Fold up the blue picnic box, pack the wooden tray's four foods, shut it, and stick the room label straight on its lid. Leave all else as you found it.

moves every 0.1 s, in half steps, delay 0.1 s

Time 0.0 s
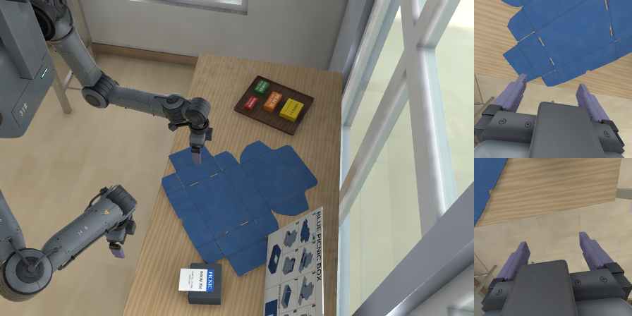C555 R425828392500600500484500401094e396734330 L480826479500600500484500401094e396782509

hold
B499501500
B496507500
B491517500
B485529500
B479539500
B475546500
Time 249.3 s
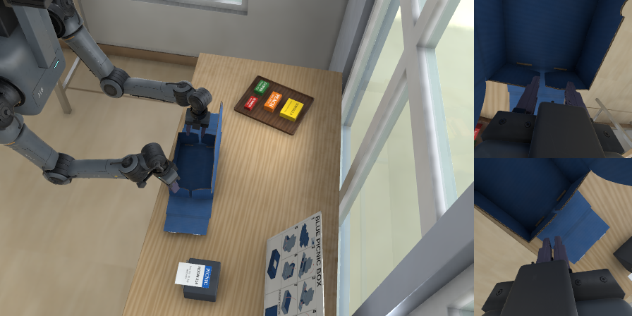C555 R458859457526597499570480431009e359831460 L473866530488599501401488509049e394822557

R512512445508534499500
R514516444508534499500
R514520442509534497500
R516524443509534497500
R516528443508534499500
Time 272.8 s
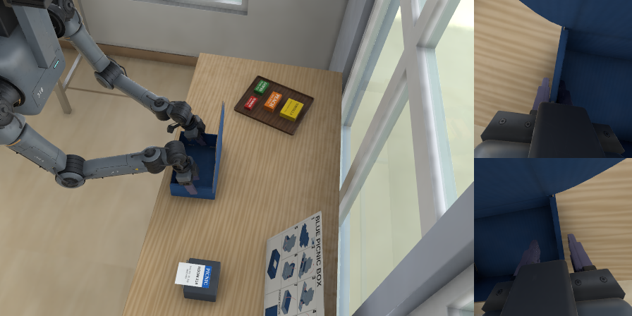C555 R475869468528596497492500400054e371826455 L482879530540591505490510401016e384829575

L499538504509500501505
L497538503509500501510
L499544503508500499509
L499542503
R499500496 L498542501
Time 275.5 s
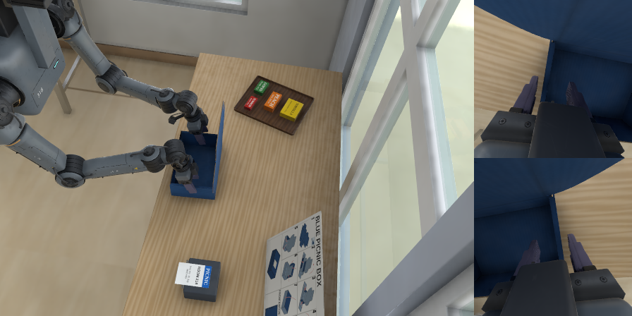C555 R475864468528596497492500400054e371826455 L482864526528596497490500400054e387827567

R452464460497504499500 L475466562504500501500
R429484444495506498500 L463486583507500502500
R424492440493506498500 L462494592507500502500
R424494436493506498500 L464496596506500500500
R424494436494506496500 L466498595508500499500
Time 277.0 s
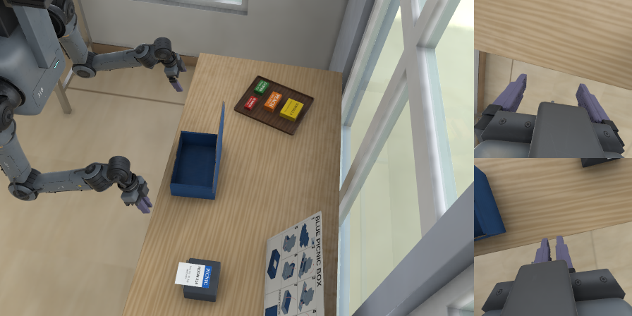C555 R435855435533593484480490402015e332835447 L453855600528595515490519402094e353834594

R500500500 L479498554
L494500519503500501500
hold
hold
hold
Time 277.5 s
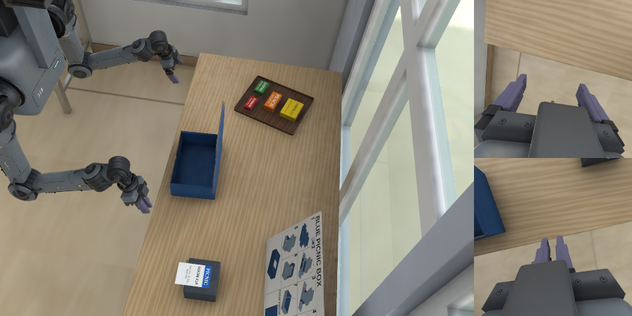C555 R435855435533593484480490402015e332835447 L450855607528594518490521403094e350834594

B499504495
B498511487
B497519477
B496526468
B494534460
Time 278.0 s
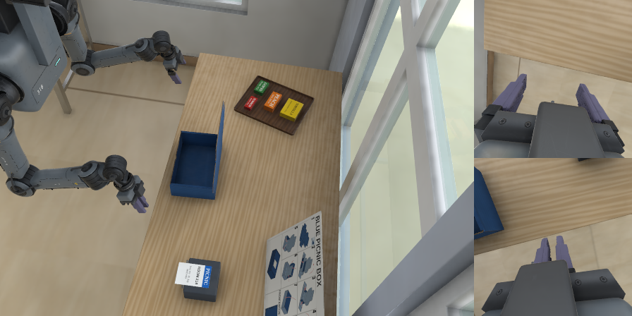C555 R431855435533593482475490404015e330835452 L455855607529594517486521403094e353834598

B493541452
B493546444
L501498504 B493551438
B493557433
B493561428
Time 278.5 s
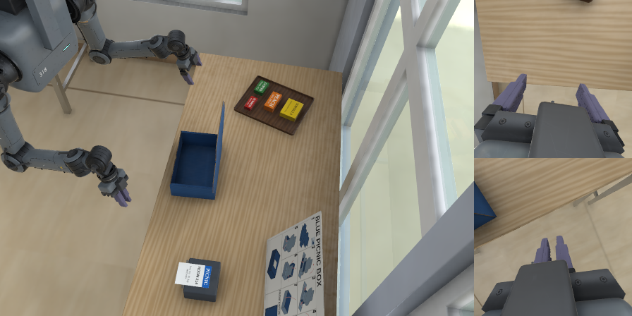C555 R413855442528593476456490411015e318835477 L472855605531594510466521408094e369834616

B492563424
B492565421
B492567419
B492568419
B492567421
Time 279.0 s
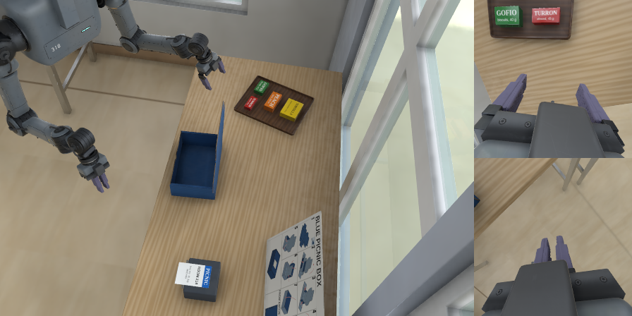C555 R389855459519593468430490430015e311835527 L498855594533594500438521424094e408834639

B492565422
B493562425
B493560429
B493555434
B493550439
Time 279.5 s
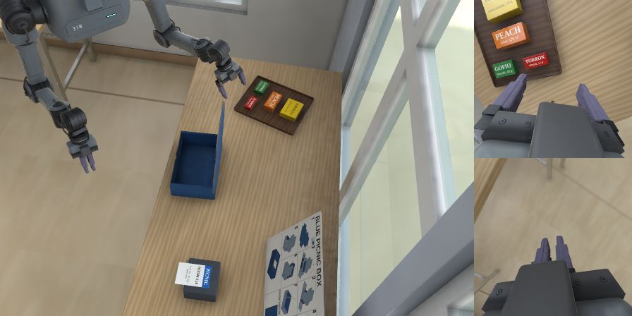C555 R375855479510593464413490452015e318835566 L517855579532594491420522444094e442834647

B493544446
B494538454
B495532462
B496525471
B496516480
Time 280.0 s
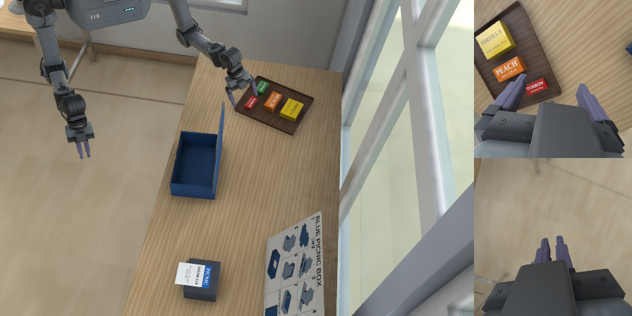C555 R369855493503593463406490467015e327835587 L525855568530594486412522459094e463834647

B497507489
hold
hold
hold
hold
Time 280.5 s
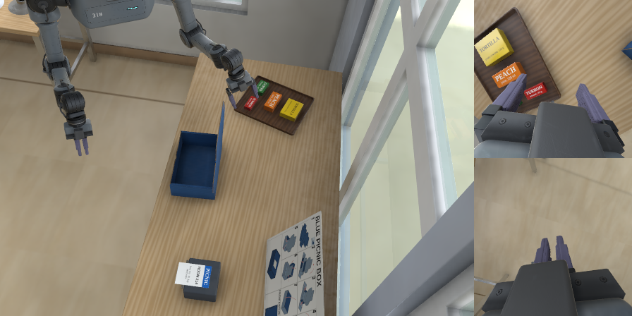C555 R367855494502593463405490469015e328835590 L525855566529594485411521460094e465834647

hold
hold
hold
L532504508501514504500
L563508516503528508500
L572512517503532508500
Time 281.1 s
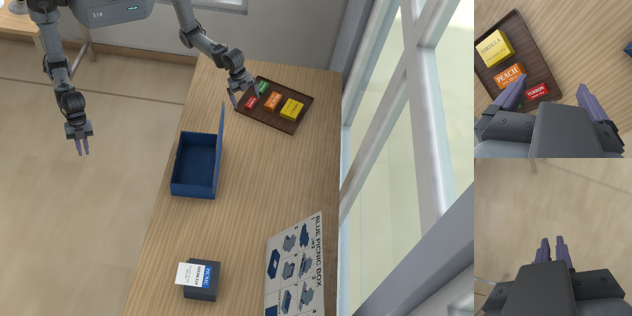C555 R368855494502593463405490469015e328835590 L528855567528595484409521464094e462835644

L572512519503534508500
L574512523503534508500
L573512521503532508500
L573512521503532508500
L573510521503534508500
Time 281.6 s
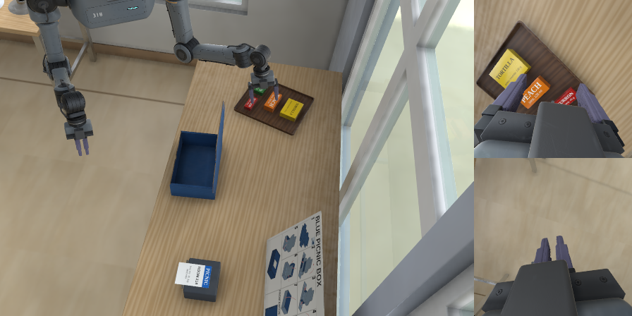C555 R368855494502593463405490469015e328835590 L548859572514597479401513495094e462833620

L571510522503534508500
L573510521503532508500
L573510521503532508500
L572510523503532508500
L572510523502532506500
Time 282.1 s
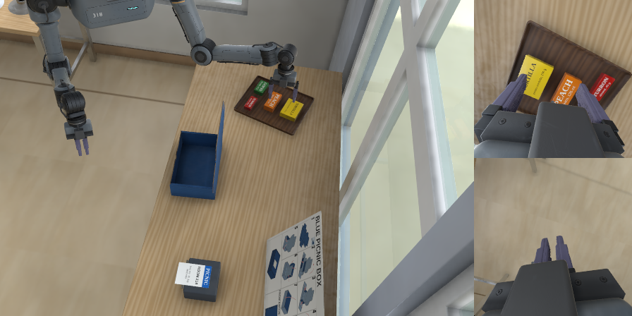C555 R368855494502593463405490469015e328835590 L568862578499598479404505527094e482825610

L567510521502530506500
L541506513501518504500
L514502504
L497502499
hold
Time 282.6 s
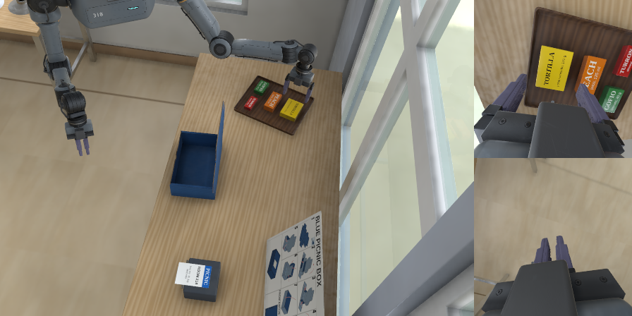C555 R368855494503593463405490469015e328835590 L581863582490598482411500546094e498817611

hold
hold
L500500500
L501500502
hold
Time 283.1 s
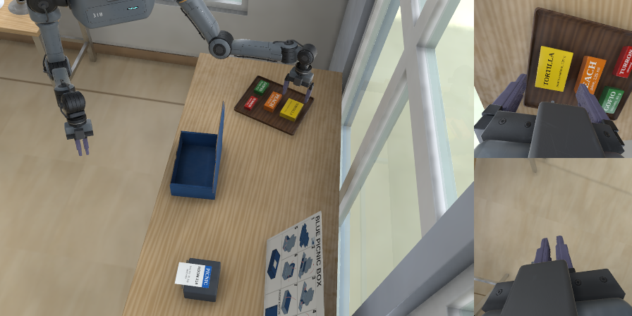C555 R368855494502593463405490469015e328835590 L581864582491598481411500546094e498817611

hold
hold
L493520487500502500500
L490542478500504500500
L488552479
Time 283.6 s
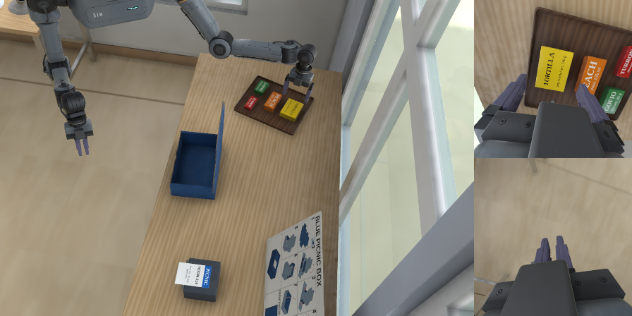C555 R368855494502593463405490469015e328835590 L581865582491598481411500546094e498817611

L493548487
L498546494
L499544498500500500497
L500538500
L501528502
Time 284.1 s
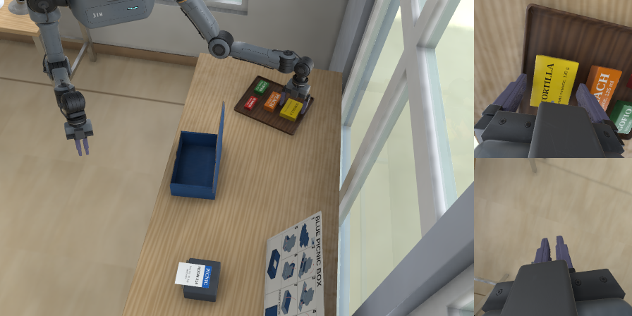C555 R368855494502593463405490469015e328835590 L579878578490598482412500547094e498817612

L501514502
L500504500
L500500500500500500497
L500500500
L500500500500500500497
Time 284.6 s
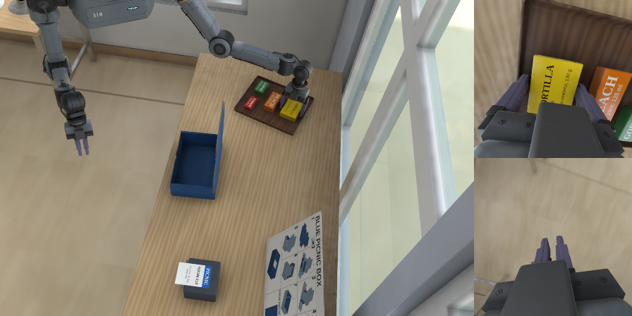C555 R368855494502593463405490469015e328835590 L579882578490598482412500547088e498817613

hold
L500500500500500500497
hold
L500500500500500500497
hold
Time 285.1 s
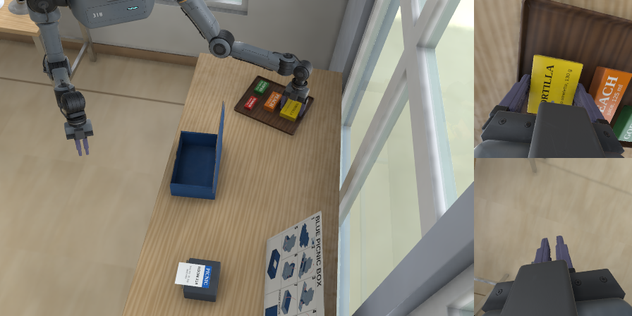C555 R368855494502593463405490469015e328835590 L579882578490598482412500547082e498817613

L500500500500500500497
hold
L500500500500500500497
hold
L500500500500500500497
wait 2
L500486500
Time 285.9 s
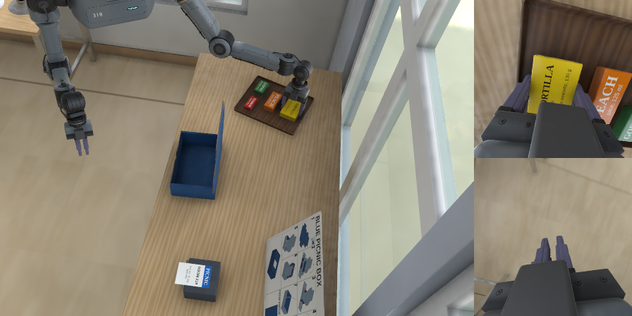C555 R368855494502593463405490469015e328835590 L579882578490598482412500547074e498817613

L500464500
L502446499
L502440499
L500454500
L500480500
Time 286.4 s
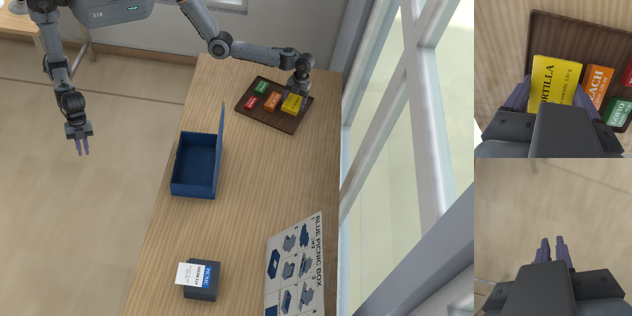C555 R368855494502593463405490469015e328835590 L579871578490598482412500547074e497817612

hold
hold
hold
L469486492500494487500
L438472486501486474500
L414472486501484468500
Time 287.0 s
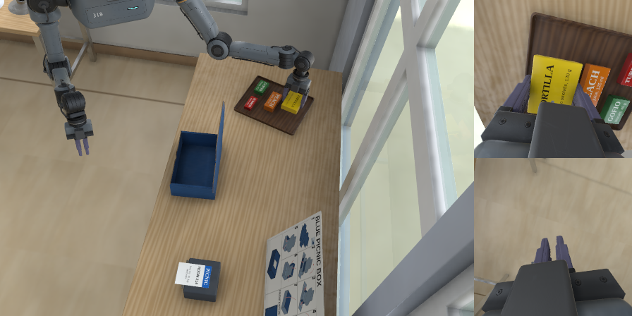C555 R368855494503593463405490469015e328835590 L578868578494598482411504546074e493820611

L416470485499484468500
L416466485498482471500
L414468484498484475500
L406476480496488482500
L402482480492490490500
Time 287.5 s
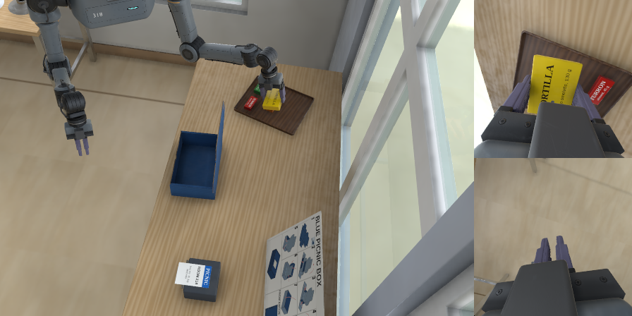C555 R368855494502593463405490469015e328835590 L554860574525595483410529531074e465834625

L400488480491492499500e448508557
L400492480489494504500e447504542
L399494478488496508500e441500531
L397496479487498511500e442498529
L396496477486498509500e447496536
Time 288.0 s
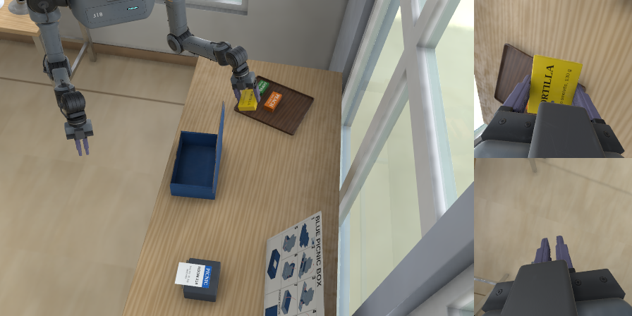C555 R368855494502593463405490469015e328835590 L524856567527593476408532521074e447836642

L399496478488496508500
L399496478489496510500
L400496476489498510500
L403496466489498510500
L406496455491496512500
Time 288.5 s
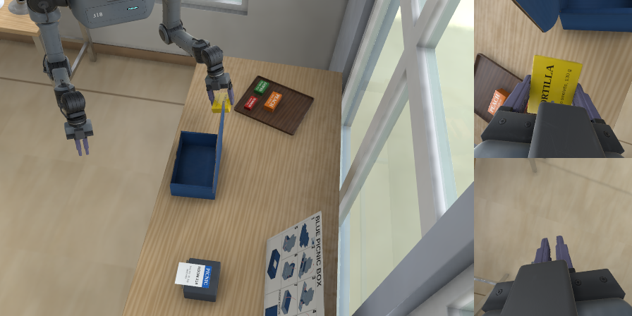C555 R368855494502593463405490469015e328835590 L498855562521592466405527515074e441834652

L419498438496496512500
L433500424500498513500
L452498411505498513500
L470500402507498514500
L483502398509498514500
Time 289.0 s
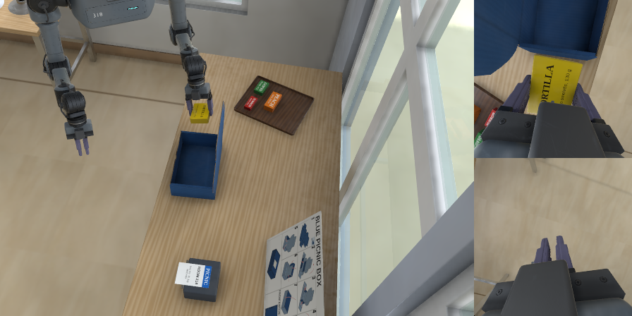C555 R368855494502593463405490469015e328835590 L478855544512593465402517511074e452835646

L492502399513498512500
L499502401513498512500
L500504403513498512500
L499524424510498509500
L501548449506498504500
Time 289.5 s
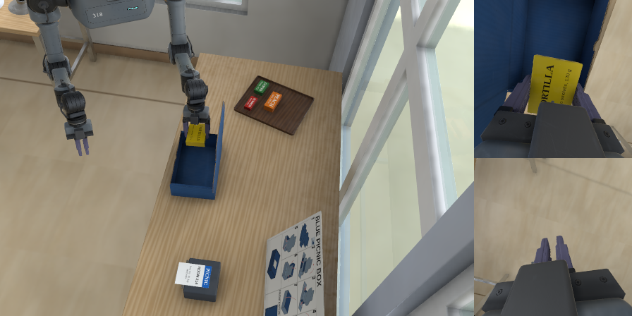C555 R368855494502593463405490469015e328835590 L475856517500597476401503510074e453832613

L503568478503500503500
L501574496
L501576502
L501572504
L501556502
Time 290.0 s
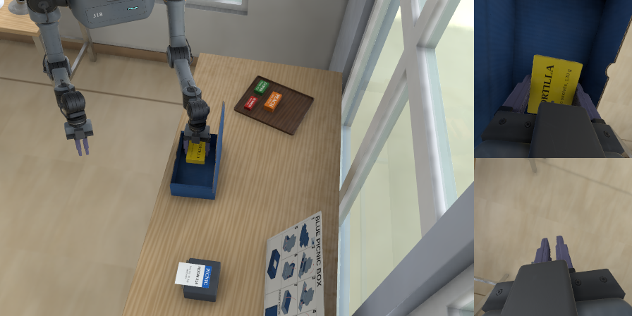C555 R368855494502593463405490469015e328835590 L475873509497598479401499510074e452831607

L500538500499500498509
L502520499
hold
hold
hold
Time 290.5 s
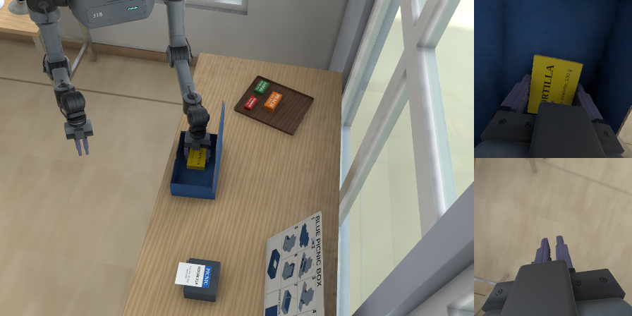C555 R368855494502593463405490469015e328835590 L475883510498598479400500510083e452831608

hold
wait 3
Le492498496
L500498500
L497474499
L500438500
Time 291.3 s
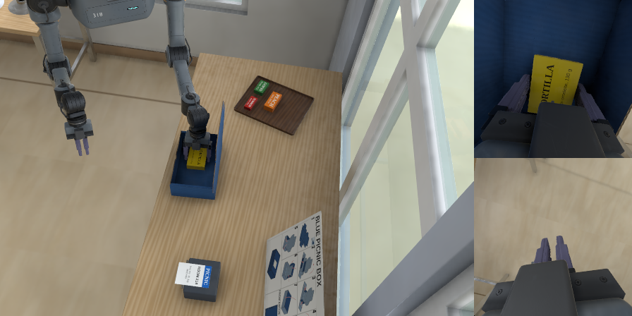C555 R368855494502593463405490469015e328835590 L475882510498598479401500510083e451831608

L503416501
L502414499
L501422515499500498500
L500432536499500496500
L499456564497502492500e523516553
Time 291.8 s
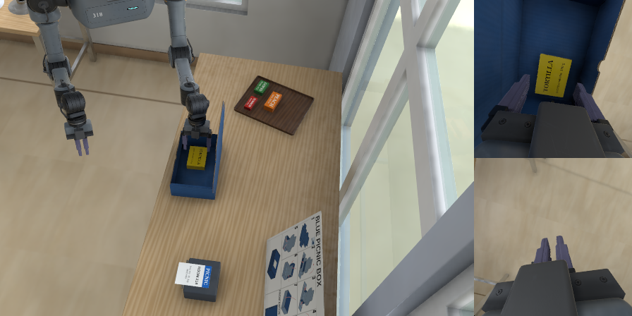C555 R368855494502593463405490469015e328835590 L475862511499598478400501510083e454831608

L500480585497502491500e529520583
L502494597496502489500
L504498601496502489500
L507498597496504489500
L514498595494504489497
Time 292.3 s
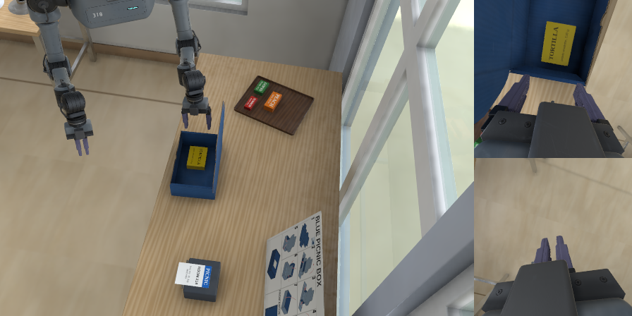C555 R368855494502593463405490469015e328835590 L476856533508596475401511511083e461835630

L528500592497506491500
L541502587498506494500
L555504578499508496500
L566506568501508497500
L578508557504508499497
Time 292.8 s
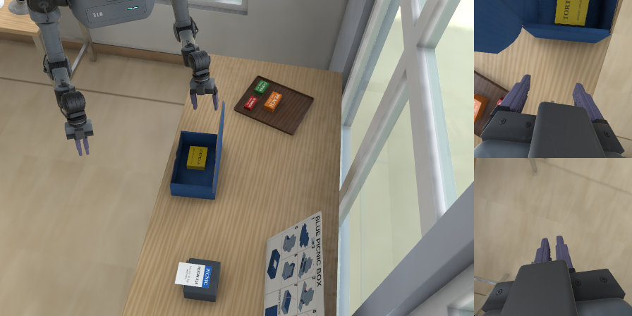C555 R368855494503593463405490469015e328835590 L485855558512595470403518517080e453834655

L586508546504510501500
L590510538503510501497e463506430
L591510536503510503500e491506427
L591510536506510504497e516506426
L591510536506510504500e534504433
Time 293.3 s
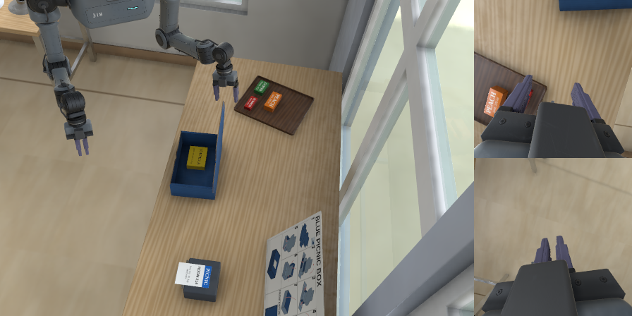C555 R368855494502593463405490469015e328835590 L510858572508596472405516527071e439835637

L590510534505510502497e548504443
L592510533503510503500e559502450
L592510533503510503497
L591508536505510502500
L589508536505510502500
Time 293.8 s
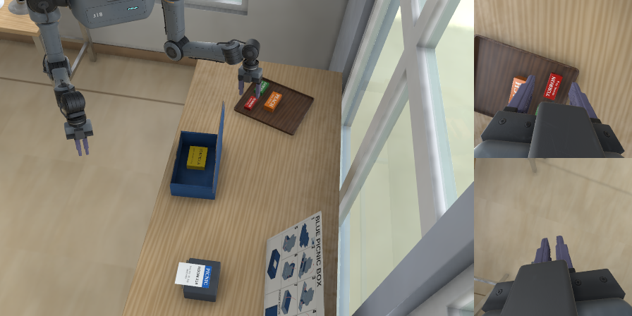C555 R368855494502593463405490469015e328835590 L532861581502597475407512536065e451835625

L589510536505510502500
L591510536503510503500
L591508536503510503500
L562504525503506503497
L525502510
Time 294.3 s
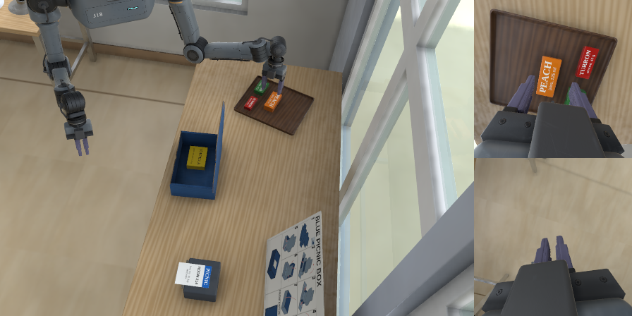C555 R368855494502593463405490469015e328835590 L557863591496598479411507545065e473831619

hold
hold
L500500500
hold
hold
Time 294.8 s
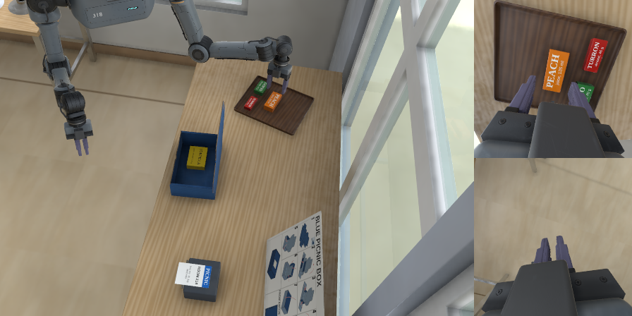C555 R368855494502593463405490469015e328835590 L560863593496598479411506546062e476830619

hold
hold
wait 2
L497502499
hold
L500500500
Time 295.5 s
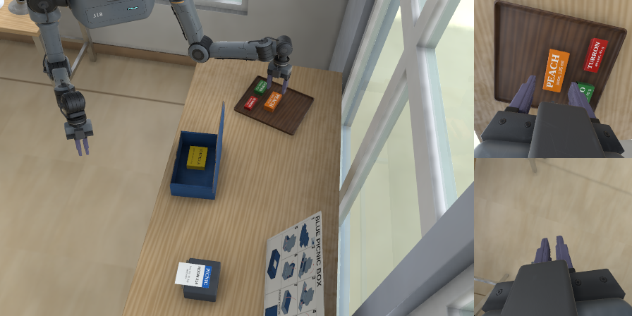C555 R368855494502593463405490469015e328835590 L560864593496598479411506546062e476830619

hold
L500500500
L495516493501502502500
L488538485503502508500
L488548483503502509500
L492548488
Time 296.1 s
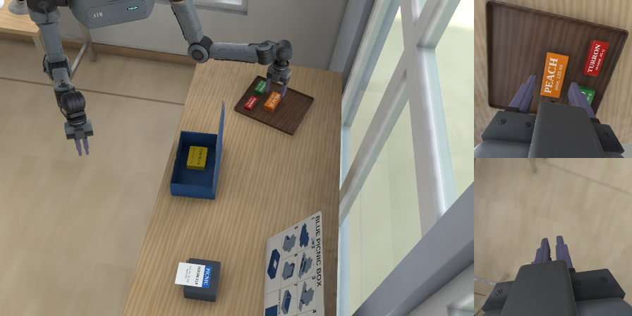C555 R368855494502593463405490469015e328835590 L559869591492598481412502547062e476830619

L496546495501500502500
L497544499501500502497
L500538500
L502530499
L500518500
